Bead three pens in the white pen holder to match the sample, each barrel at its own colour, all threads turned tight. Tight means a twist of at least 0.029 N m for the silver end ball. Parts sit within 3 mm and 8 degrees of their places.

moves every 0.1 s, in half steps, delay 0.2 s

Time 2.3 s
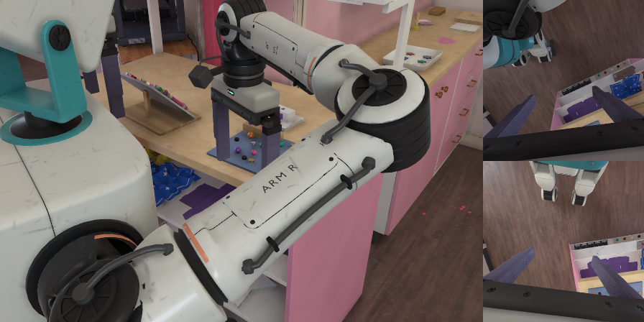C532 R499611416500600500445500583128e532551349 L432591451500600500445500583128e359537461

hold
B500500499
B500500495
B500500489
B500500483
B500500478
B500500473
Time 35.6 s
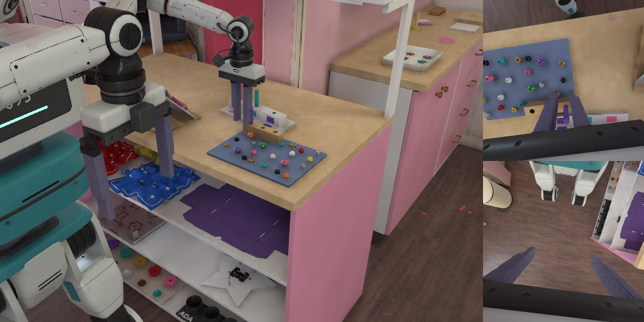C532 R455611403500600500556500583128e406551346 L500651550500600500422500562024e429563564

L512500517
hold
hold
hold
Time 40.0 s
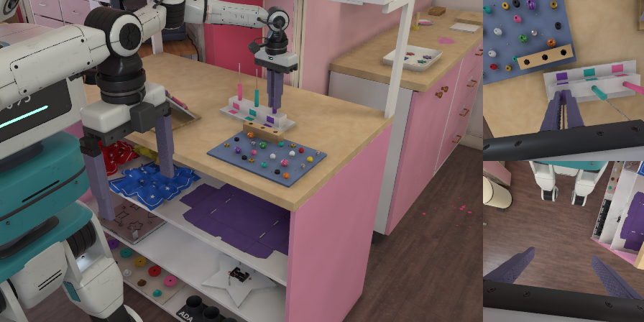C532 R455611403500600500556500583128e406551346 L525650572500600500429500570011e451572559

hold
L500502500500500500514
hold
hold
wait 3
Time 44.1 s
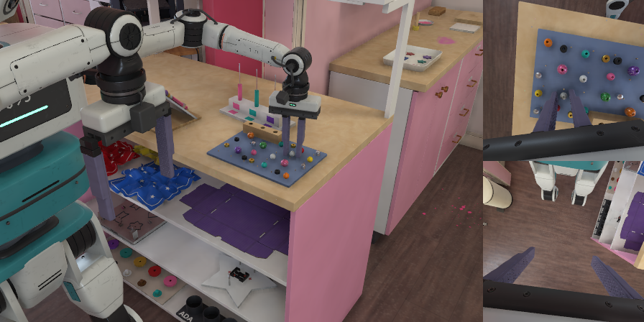C532 R455611403500600500556500583128e406551346 L534664521500600500407500536025e465583551

L500490500
L500474500500500500497
L494458511
L485448532500496500497
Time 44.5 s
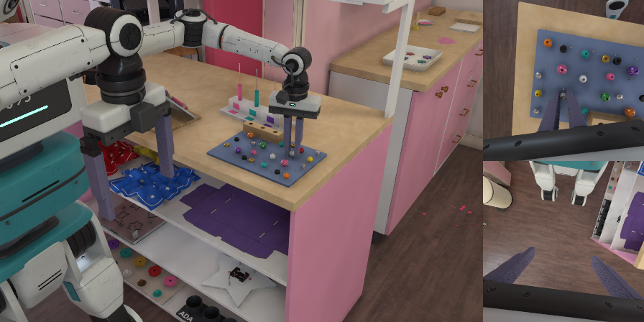C532 R455611403500600500556500583128e406551346 L533663521500600500407500536015e465583551

L475444554500494500497
L465444574499494502497
L461448583499492502497e444466530
L458450586500490500497e444470527
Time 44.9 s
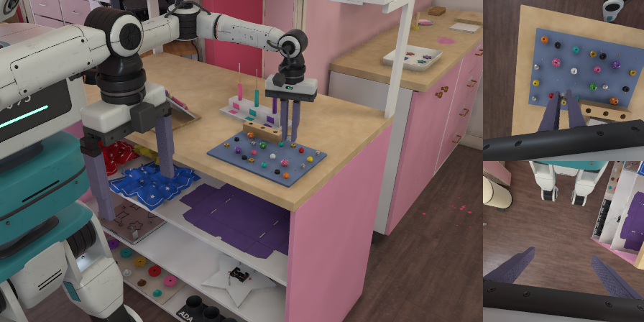C532 R455611403500600500556500583128e406551346 L531652528501600500406501533015e460578554

L459448585502492501497
L459448585502492501497
L460450588500492500497
L460448588499492502500
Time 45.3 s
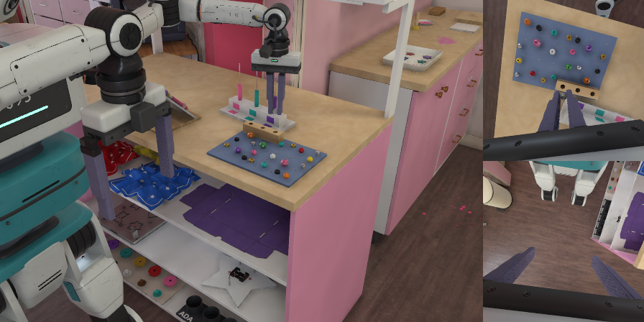C532 R455611403500600500556500583128e406551346 L522641546500600500404500528015e448570560

L460448588502490501500
L459450585502490501497
L458452586502492501500
L458454589500492500497e482492504
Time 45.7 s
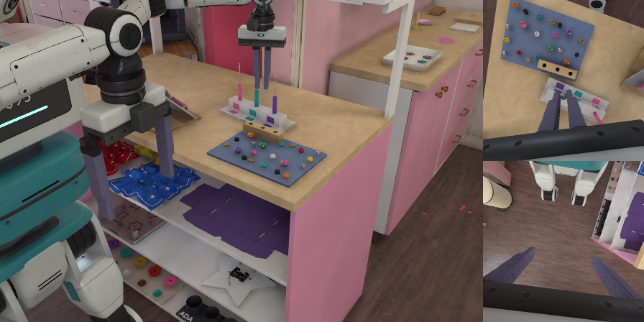C532 R455611403500600500556500583128e406551346 L513629566500600500402500521015e438565563

L460462591500492500497e486496502
L459470592502492501497e493494499
L463478577502492501497
L474486553502494501497
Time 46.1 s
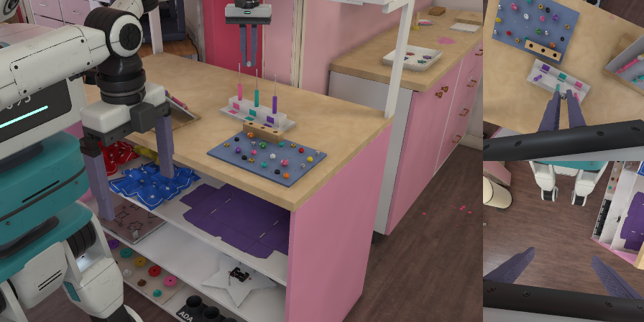C532 R455611403500600500556500583128e406551346 L504619585501600499401501515015e433563564

L485492532
hold
hold
hold
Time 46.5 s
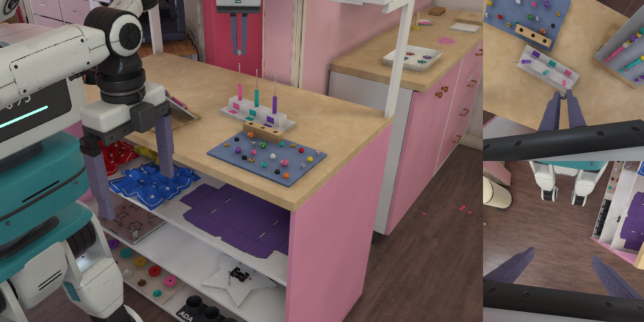C532 R455611403500600500556500583128e406551346 L498616598500600499401500511015e433562563

hold
L500514500
L503530500
L503536500
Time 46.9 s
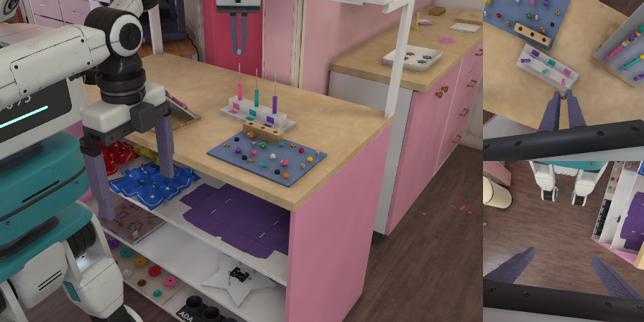C532 R455611403500600500556500583128e406551346 L498616598500600500401500511015e433562563

L501534498
L498538499
L499544502
L499560502
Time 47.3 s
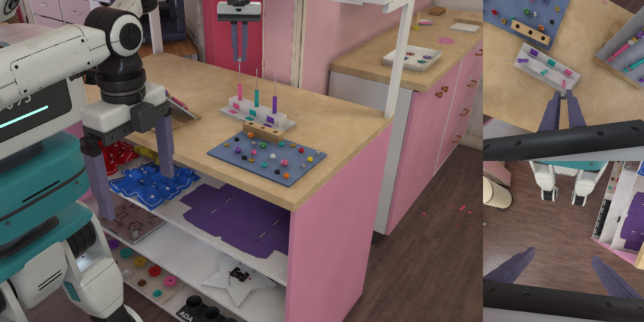C532 R455611403500600500556500583128e406551346 L498623598499600500401500511015e432564564

L498572499
L501560498
L500540500e493518502
L500520500
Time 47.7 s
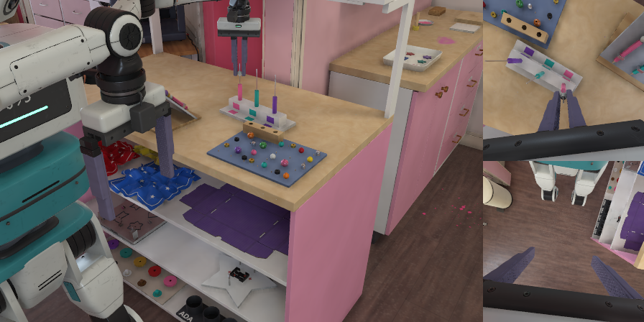C532 R455611403500600500556500583128e406551346 L498636598499600500401499511015e431567565

hold
L500500500500500500497
hold
hold
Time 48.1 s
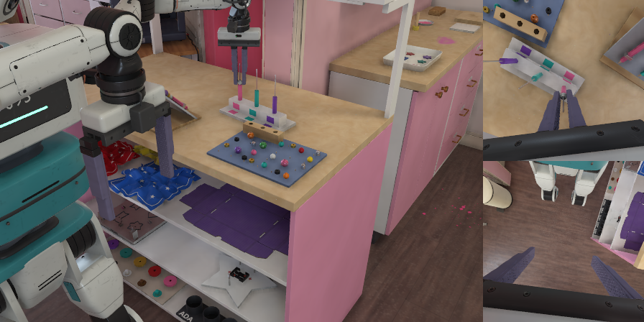C532 R455611403500600500556500583128e406551346 L498641598500600500401500511015e431569565

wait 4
L500502500500500500510
L500502500500500500509
hold
L500500500
L499498492
L497496478
